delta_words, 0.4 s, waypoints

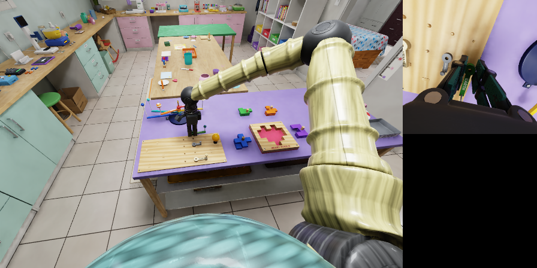R -52 624 605, -1 100 0, -16 0 99, 20. Base. Camera 678, 0 73 68, 100 0 0

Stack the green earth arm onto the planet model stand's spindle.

R left 50 up 107 away 102 ccw 17 close 20
